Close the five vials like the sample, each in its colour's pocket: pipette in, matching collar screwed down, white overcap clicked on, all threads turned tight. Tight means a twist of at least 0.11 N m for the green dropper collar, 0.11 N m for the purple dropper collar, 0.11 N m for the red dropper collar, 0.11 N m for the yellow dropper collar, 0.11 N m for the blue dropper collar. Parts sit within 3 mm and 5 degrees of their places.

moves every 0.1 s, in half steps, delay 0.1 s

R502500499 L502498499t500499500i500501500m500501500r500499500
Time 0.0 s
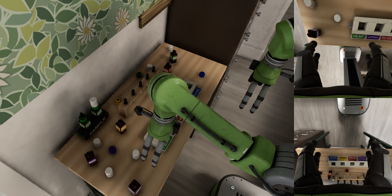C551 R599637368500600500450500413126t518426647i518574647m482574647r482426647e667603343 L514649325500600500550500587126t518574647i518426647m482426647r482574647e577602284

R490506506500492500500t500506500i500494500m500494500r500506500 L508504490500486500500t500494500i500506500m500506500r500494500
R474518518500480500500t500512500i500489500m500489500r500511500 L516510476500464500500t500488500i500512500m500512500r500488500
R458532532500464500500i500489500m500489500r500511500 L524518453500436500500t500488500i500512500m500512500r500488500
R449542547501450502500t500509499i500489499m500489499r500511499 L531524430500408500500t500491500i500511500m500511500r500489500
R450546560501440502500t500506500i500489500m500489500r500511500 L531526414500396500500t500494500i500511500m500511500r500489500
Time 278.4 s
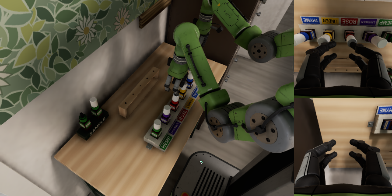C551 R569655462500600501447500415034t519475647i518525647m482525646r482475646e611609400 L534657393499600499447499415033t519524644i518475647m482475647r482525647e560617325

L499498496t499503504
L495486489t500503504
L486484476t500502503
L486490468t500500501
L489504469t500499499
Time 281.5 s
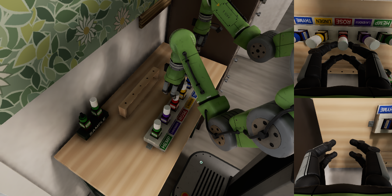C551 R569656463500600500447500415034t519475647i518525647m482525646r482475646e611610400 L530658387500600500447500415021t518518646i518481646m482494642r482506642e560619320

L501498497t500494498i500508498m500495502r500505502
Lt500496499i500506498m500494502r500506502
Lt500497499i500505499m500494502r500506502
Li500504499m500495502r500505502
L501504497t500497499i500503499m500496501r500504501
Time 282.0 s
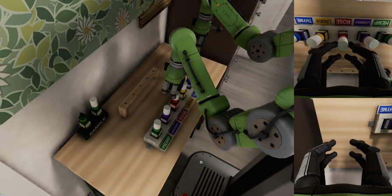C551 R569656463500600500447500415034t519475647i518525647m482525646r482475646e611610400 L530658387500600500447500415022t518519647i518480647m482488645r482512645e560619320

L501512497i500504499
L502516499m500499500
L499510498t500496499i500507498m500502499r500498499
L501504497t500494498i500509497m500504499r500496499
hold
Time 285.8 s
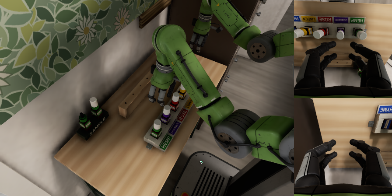C551 R569656463500600500447500415034t519475647i518525647m482525646r482475646e611610400 L517644369500600500447500415035t518525647i518475647m482476647r482524647e560610312

done
